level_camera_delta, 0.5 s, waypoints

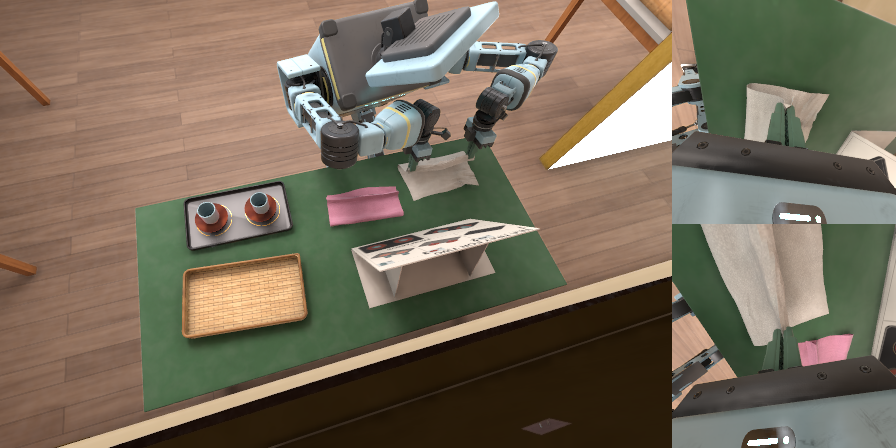R 305 936 635, 6 97 -22, 25 -23 -94, 2. L 520 937 694, 6 97 -21, 24 -22 -94, 2. Base. Camera 999, 4 91 40, 100 -4 0

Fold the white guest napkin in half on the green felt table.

R503513490493500498503 L503512490492500498498 B500501500
